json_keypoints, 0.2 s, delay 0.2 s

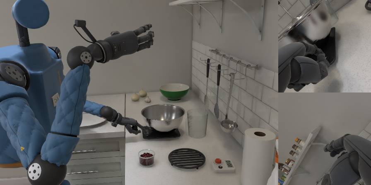R 431 -177 646, 22 96 16, 97 -23 6, 96, tips 17 -13 122, 29 106 124, 6 107 125, -18 107 121. L 423 312 32, 21 7 -97, -92 -31 -23, 0, tips 35 -77 94, 29 -110 121, 6 -40 64, -13 -38 60. Camera 418 -1027 702, 3 96 -29, 100 -5 -5
{"right": {"points": [404.1, -292.5, 626.9, 374.4, -163.6, 643.1, 487.0, -190.7, 649.7], "thumb": [16.8, -12.7, 121.9], "index": [29.1, 105.9, 123.5], "middle": [5.6, 107.0, 124.6], "ring": [-18.0, 106.8, 121.1]}, "left": {"points": [396.9, 302.9, 148.6, 413.5, 308.4, 29.4, 431.9, 314.7, 34.0], "thumb": [35.1, -77.4, 94.4], "index": [29.5, -109.5, 120.7], "middle": [5.6, -40.3, 64.4], "ring": [-13.0, -37.5, 59.6]}}

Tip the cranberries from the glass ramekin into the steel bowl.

{"right": {"points": [402.9, -292.8, 627.2, 373.2, -163.8, 643.3, 485.8, -190.9, 650.1]}, "left": {"points": [388.5, 266.5, 212.2, 402.8, 254.2, 93.2, 421.4, 260.7, 96.5], "thumb": [35.0, -77.3, 94.8], "index": [29.5, -109.5, 121.0], "middle": [5.6, -40.2, 64.3], "ring": [-12.8, -37.4, 59.8]}}
